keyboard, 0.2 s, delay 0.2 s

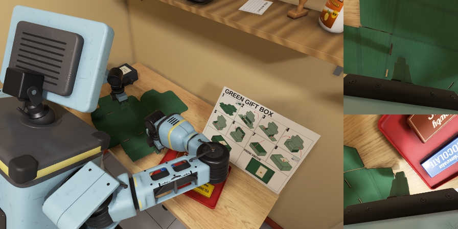R -63 859 585, 0 100 0, 54 0 -84, 0. L -276 862 880, 0 100 0, 54 0 -84, 0. Base. Camera 902, 0 72 69, 100 0 0

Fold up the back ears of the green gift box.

R> a4 f4 w33 L> a1 f1 w45
